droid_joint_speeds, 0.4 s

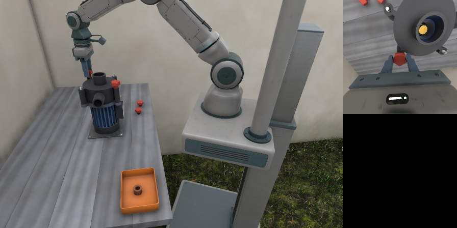R joints -4 41 -6 76 5 63 159, 667 1 1023, 0 0 -100, -31 95 0, 36. Torso joints 561. Base. Camera 32 814 1401, 24 -82 -52, -96 -29 2

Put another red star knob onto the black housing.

[0.00, -0.01, 0.00, -0.02, 0.00, 0.03, 0.00, 0.76, 0.000, 0.000, 0.000, 0.000]
